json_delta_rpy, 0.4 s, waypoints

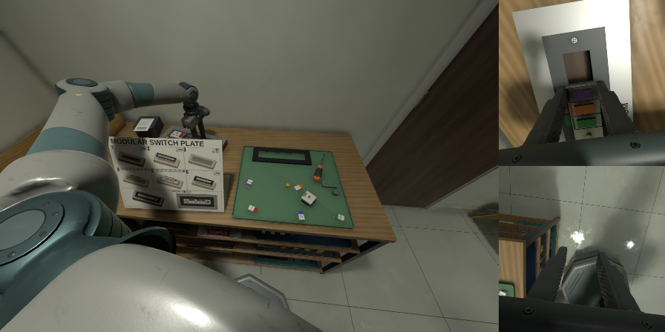R 403 -499 241, 0 1 -100, -94 -35 -1, 44. L 618 578 63, 0 1 -100, -99 -12 0, 45. Base. Head 27 50. Camera 120 32 669, 57 29 -76, 45 -89 0

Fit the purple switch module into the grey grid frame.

{"right": {"position": {"x": 1.9, "y": 1.1, "z": 0.0}, "rotation": {"roll": -0.1, "pitch": 0.1, "yaw": 0.0}}, "left": {"position": {"x": 0.4, "y": -0.9, "z": 0.7}, "rotation": {"roll": -0.4, "pitch": 0.2, "yaw": -0.1}, "grip": 0.27}}
